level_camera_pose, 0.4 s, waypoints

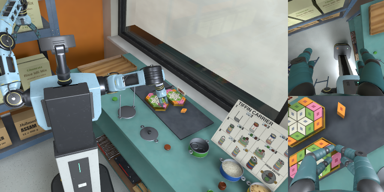R 217 1009 1201, 34 94 3, 7 1 -100, 0, tips 19 -9 128, 19 5 127, -19 19 131, -19 -18 131. L -657 645 1309, 0 100 0, 94 0 35, 112, tips 19 66 131, 19 -66 131, -19 -66 131, -19 66 131. Base. Camera 1083, 5 62 78, 100 -8 0
R554752550534594503507501400000t500500500i500500500m500500500r500500500 L336661577500600500594500535112t500500500i500500500m500500500r500500500 B500500500

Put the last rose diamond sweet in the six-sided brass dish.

R554756551i500499499m500487495r500513495
